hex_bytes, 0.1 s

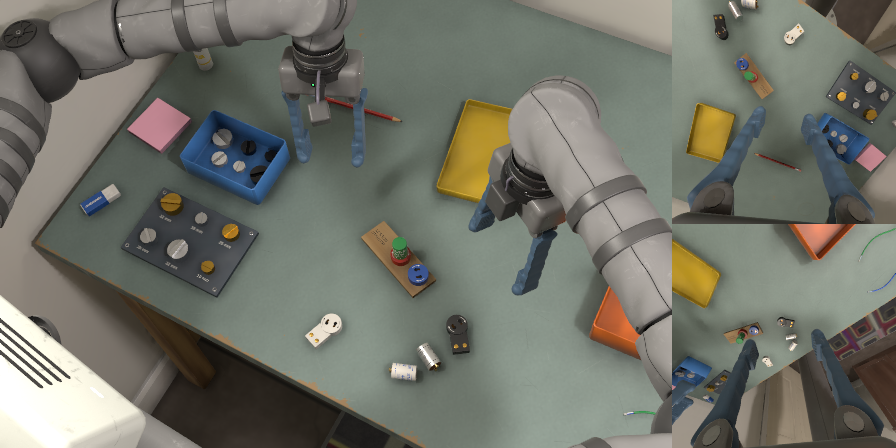R 93 1034 497, -16 98 -9, 46 -1 -89, 84. L -123 1049 667, -3 98 -20, -99 0 15, 57. Camera 1238, -10 88 46, 99 11 0

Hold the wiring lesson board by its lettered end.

7A0782879852780954A527FD7C687C85487770E8A5
